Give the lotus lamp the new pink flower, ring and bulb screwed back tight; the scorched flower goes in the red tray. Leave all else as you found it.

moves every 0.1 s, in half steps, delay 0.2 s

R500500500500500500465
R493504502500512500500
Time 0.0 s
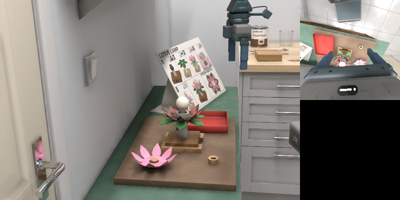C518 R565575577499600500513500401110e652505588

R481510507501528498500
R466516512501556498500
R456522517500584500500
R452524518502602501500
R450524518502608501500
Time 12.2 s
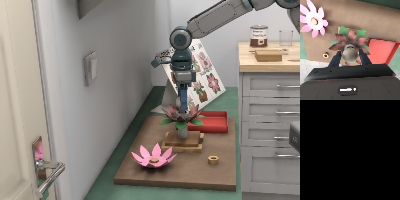C518 R522613588499600500492500600056e602520579

R500500500500500500494
hold
R500500500500500500494
hold
hold
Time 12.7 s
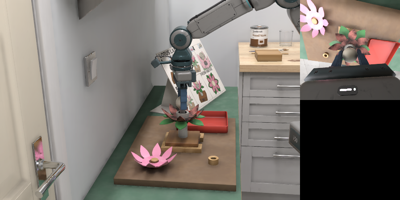C518 R522613589499600500491500600044e602520579

hold
R500500500500500500494
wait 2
R500500500500468500500
R500500500500434500500
R500500500500410500500
R500500500500396500500
R500500500500390500500
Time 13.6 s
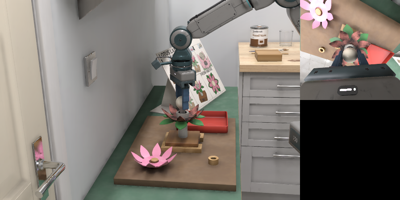C518 R522613589499600500461500592043e603519581

R500500500500388500500
R500500500500388500500
R500500500500388500500
R500500500500388500500e500498529
R500500500500388500500
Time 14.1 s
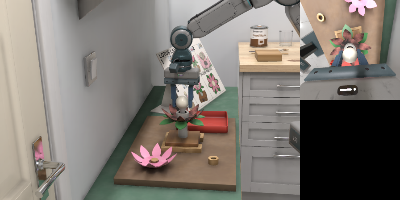C518 R522613589499600500400499505043e603519587

R500500500500388500500
R501500498500388500500
R501500498498388499500
R501500498500388500500
R500500500500388500500
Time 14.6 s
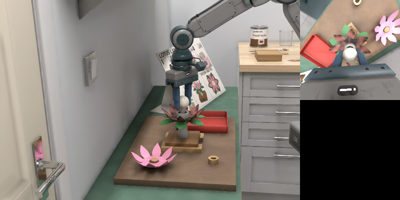C518 R522613589499600500444499417043e603519594

R502500501500388500500
R502500501500388500500
R502500501501388498500
R500500500501388498500
R500500500500388500500e497508532
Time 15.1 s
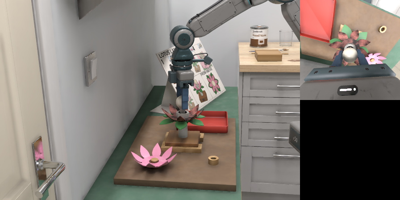C518 R522613589499600500543500410043e603519600

R501500498500388500500
R500500500500388500500
R500500500500388500500
R501500498500390500500
R501500498500390500500
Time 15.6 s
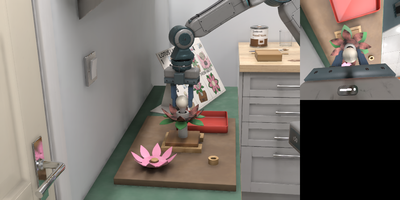C518 R522613589499600500598501480043e602521606

R502500499500388500500
R502500501500388500500
R500500500498388499500e493518540
R501500498500388500500
R501500498500390500500
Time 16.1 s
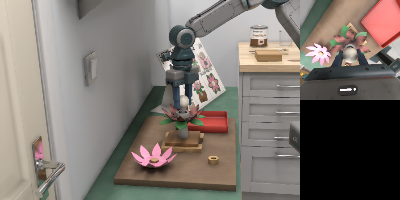C518 R522612589499600500560501580043e602525616

R501500498500400500500
R500500500500414500500
R500500500500438500500
R500500500500462500513
R500500500500482500500
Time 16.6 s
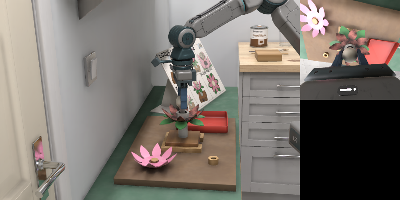C518 R522612589499600500481500598043e600529623

hold
hold
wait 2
R500500500500532500500
R500500500500566500500
R501500498500592500500
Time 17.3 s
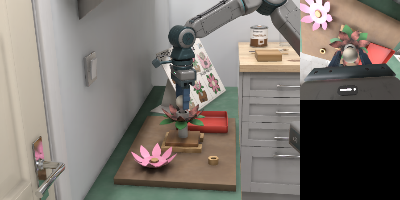C518 R522612589499600500473500596056e600529624

R500498500500606500500e505484472
R500498500500612500500
R500500500500612500500
R500500500500612500500
R500500500500614500500
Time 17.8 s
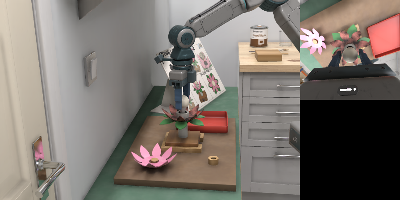C518 R522612589499600500561501579056e602524615

R500500500500614500500
R500500500500612500500
R500500500500612500500
R500498500500614500500
R500500500500614500500
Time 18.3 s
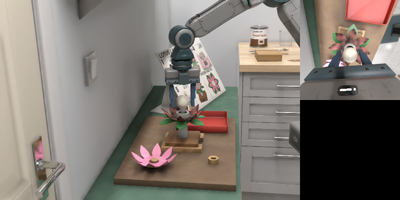C518 R522612589499600500599501487056e602521606

R500500500500612500500
R502500501500612500500
R500500500500612500500
R500500500500614500500e501498482
R500500500500614500500
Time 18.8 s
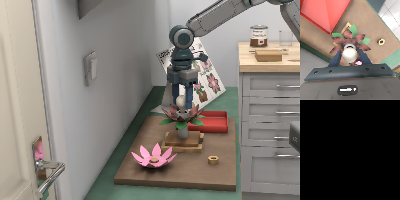C518 R522612589499600500539500408056e603519598

R500498500500612500500
R500498500500612500500
R500500500500614500500
R500502500500614500500
R500500500500612500500
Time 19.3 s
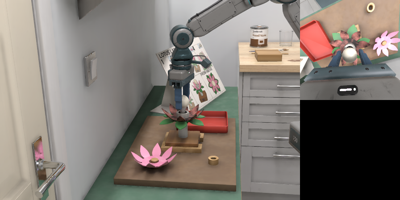C518 R522612589499600500440499420056e603519593

R500500500500612500500
R500500500500612500500
R500500500500614500500
R500500500500614500500e500500484
R500500500500612500500
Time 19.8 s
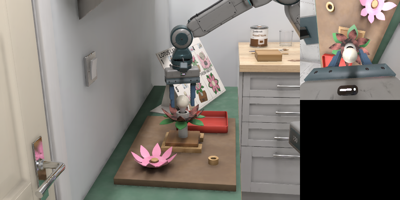C518 R522612588499600500401499511056e603519586

R500500500500612500500
R500500500500612500500
R500500500500606500500
R499500502500594500500
R500498500502558501500
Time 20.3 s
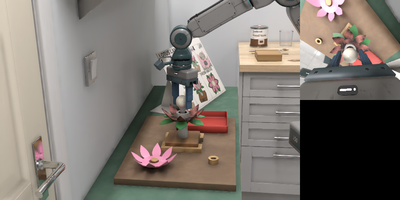C518 R522612588499600499458500591056e603519581

hold
R500500500500502500500
R499500502500500500494
R500500500
R500500500500498500494
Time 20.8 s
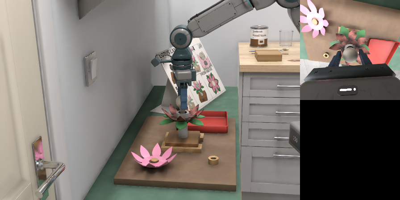C518 R522612588499600500492500600056e603519579

R500500500
R500500500500500500494
hold
hold
hold
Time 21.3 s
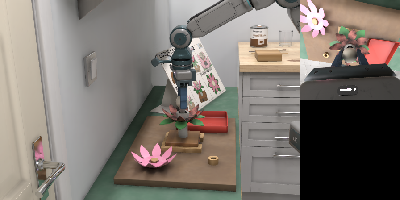C518 R522612589499600500492500600043e603519579

R500500500500468500494
R500500500500434500500
R500500500500408500500
R500500500500396500500
R500500500500390500500
R500500500500388500500
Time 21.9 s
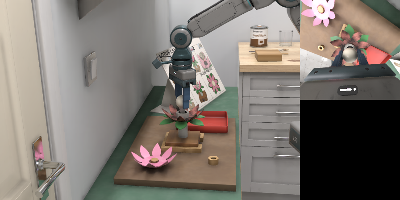C518 R522612588499600500444500583043e603519583

R500500500500388500500e500498529
R500500500500388500500
R500500500500388500500
R500500500500388500500
R500500500500388500500
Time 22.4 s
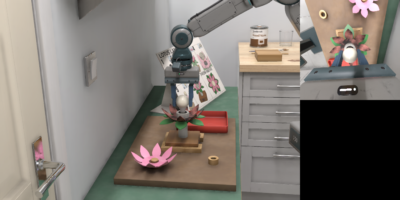C518 R522612588499600500400499495043e603519589

R500500500500388500500
R500500500500388500500
R500502500500388500500
R500502500500388500500
R500502500500388500500
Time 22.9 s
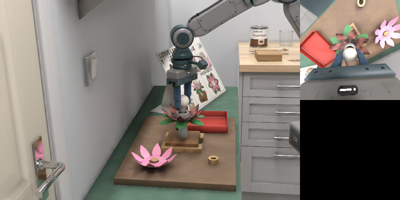C518 R522612589499600500453499412043e603519595

R500502500500388500500e497506528
R500502500500388500500
R500502500500388500500
R501502498500388500500
R501502498500390500500
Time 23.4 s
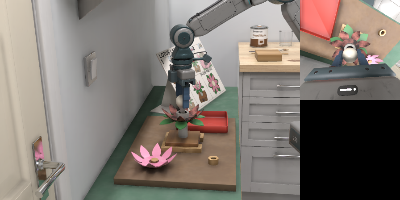C518 R522612589499600499551500414043e603520601

R501502498500388500500
R501502498500388500500
R501502498500388500500e495510534
R501502498500388500500
R501502498500388500500
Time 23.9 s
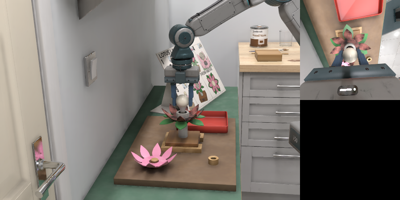C518 R522612589499600500600501499043e603522609

R501502498500388500500
R501502498500388500500
R502502499500388500500
R502502499500390500500
R502502499500400500500e492522537
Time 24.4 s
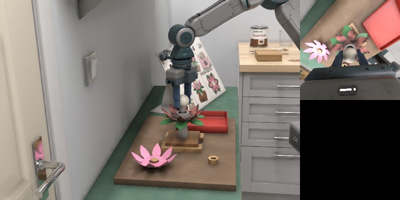C518 R522612589499600500552500585043e602525617

R501502498501414498500
R501502498499438498500
R500502500498462499500
R502498499500482500500
R502494499
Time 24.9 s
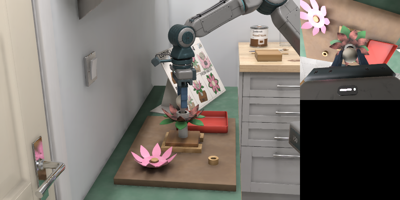C518 R522612589499600500479500598043e600529624

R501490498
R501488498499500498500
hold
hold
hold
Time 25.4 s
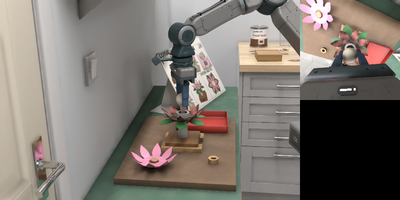C518 R522610588500600500474500596043e600529624

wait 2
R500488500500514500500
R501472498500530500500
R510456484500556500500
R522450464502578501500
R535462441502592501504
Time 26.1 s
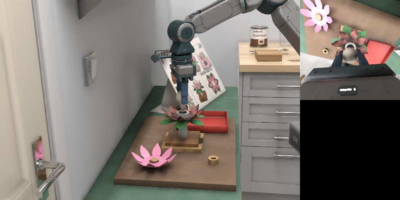C518 R522606588500600499489501599044e603526620

R543482427500598500500
R544496421500602500504
R547498419500602500500
R547500419500602500500
R546504421500602500500
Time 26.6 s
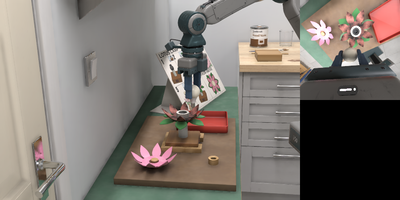C518 R531600573499600500562501578043e609517607

R542522428500602500500
R535542439500602500500
R521566462500602500500
R509578484500602500500
R503576497498598499500
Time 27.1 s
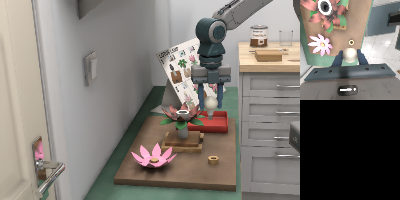C518 R543606552499600500599501487043e613513592

R502562501500588500500e474512489
R499542502500564500500
R499526502500540500500
R500512500500520500500
hold
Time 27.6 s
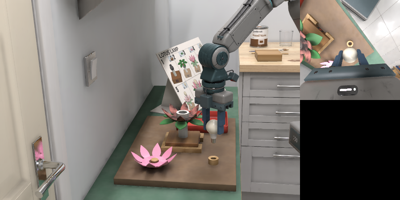C518 R543622551500600500564500423043e607516589

hold
hold
hold
R500510500
R502524501
R502538501
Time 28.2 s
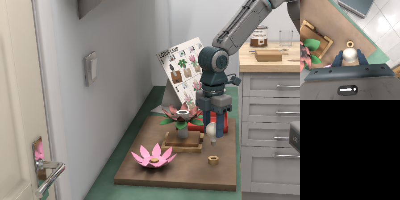C518 R543623551500600500560500420043e607517588

R500542500
R500536500
R501528498
R502524501
R500522500
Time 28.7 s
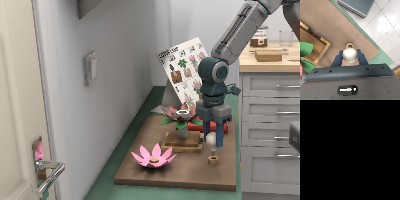C518 R544633551500600500560500420043e602519588

R500520500
R500514500
R500508500
hold
hold
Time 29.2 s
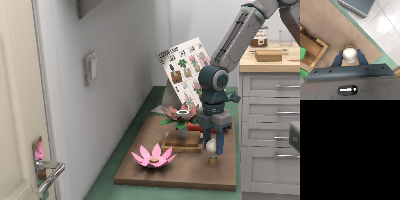C518 R544638551500600500560500420043e599521587

R500500500500500500519
hold
hold
hold
R500496500
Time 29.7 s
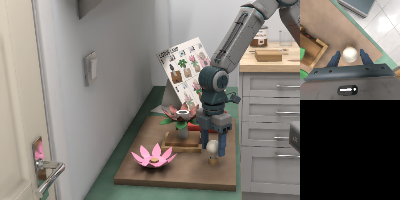C518 R544638551500600500560500420062e599521587

R500486500
R500472500500502500500
R500456500500516500500
R500446500500532500500
R500440500500558500500
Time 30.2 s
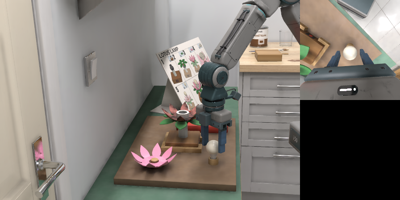C518 R544632551500600500556500417062e602519587

R500440500500580500500
R499442502500596500500
R497444505500602500500
R490446514500606500500
R485452525500606500500
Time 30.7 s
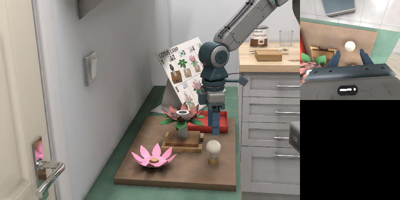C518 R544618551500600500496500400062e611514585

R479464538500606500500
R475478545500606500500
R472490550500606500500
R470498550500606500500e486506507
R469500552501606498500
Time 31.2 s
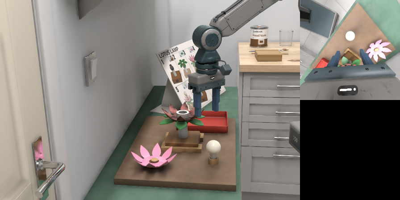C518 R538608561499600499410499457062e615513583

R471500552501606498500
R470500550502606501500
R470500550502606501500
R469500552500606500500
R471500552500604500500
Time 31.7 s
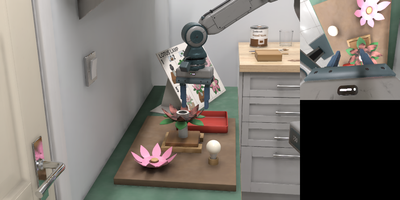C518 R530608575500600500414500551062e610515583

R472500550502596501500
R473500547502586501500
R480500536502562501500
R487500524500538500500
R493500511500516500500
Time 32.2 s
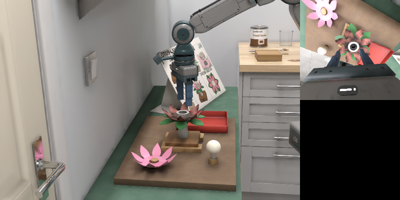C518 R523608587500600500477500597062e605518582

hold
hold
hold
hold
R500514500500500500494
R502530501
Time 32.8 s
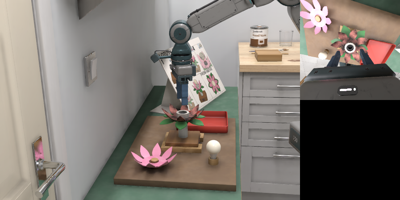C518 R522608588500600500484500599062e604518582

R502546499
R501552498499498502500
R501542498
R500526500e490506506
R500512500e494504507
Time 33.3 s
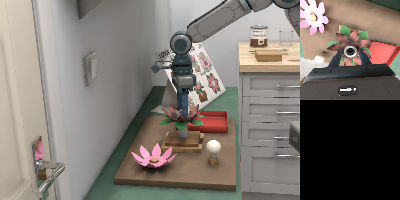C518 R522619588499600499484500599056e601520582

R499504502
hold
R500500500500500500493
R500500500
R500500500500500500493
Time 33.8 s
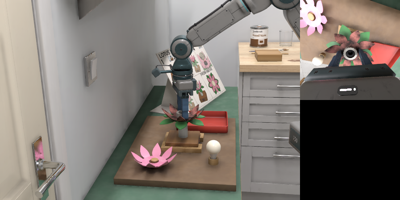C518 R522621588499600499484500599052e600521583

hold
R501500498500500500493
hold
hold
hold
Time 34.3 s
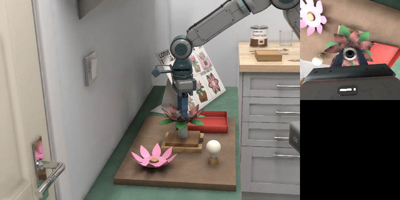C518 R522621588499600500484500599041e600521583

R500500500500468500493
R500500500500434500500
R500500500500408500500
R501498498500394500500
R501498498500388500500
R501500498500388500500
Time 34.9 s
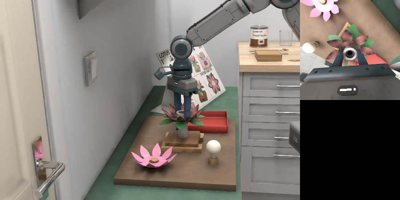C518 R522621588500600500430500571041e600521586

R500500500498388499500
R500500500498388499500e499500533
R501500498500388500500
R500500500500388500500
R500500500498388499500
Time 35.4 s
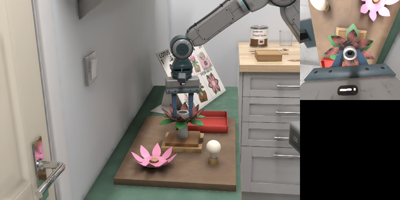C518 R522621588500600500403500476041e600521593

R501500498498388499500
R501500498500388500500
R501500498500388500500
R500500500498388499500e499506535
R500500500498388499500
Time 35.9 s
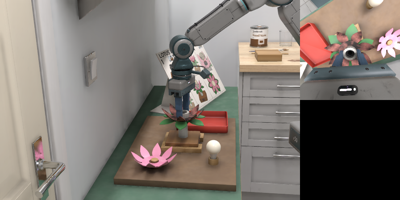C518 R522620588499600500471500404041e600521600

R500500500498388499500
R500500500498388499500
R501500498498388499500
R501500498500388500500e496512536
R501500498500388500500
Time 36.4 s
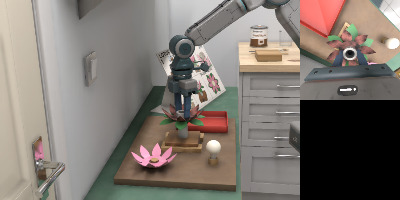C518 R522620588499600500559500419041e600523606

R500500500498388499500
R500500500498388499500
R500500500500388500500
R500500500500388500500
R501500498500388500500e493524542
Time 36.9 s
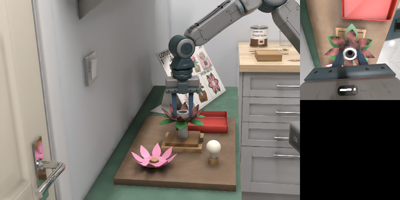C518 R522620589499600500598501519041e599527617

R501500498500388500500
R500500500500388500500
R500500500498388499500
R500500500498390499500
R500500500500398500500
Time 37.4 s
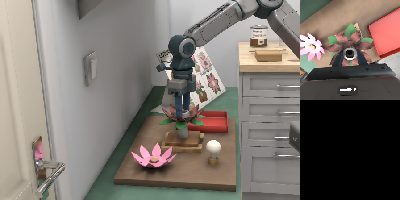C518 R522620589499600500534500594041e597533627

R501500498500412500500
R501500498500438500500e492522523
R501500498500462500513
R500500500500482500500
hold
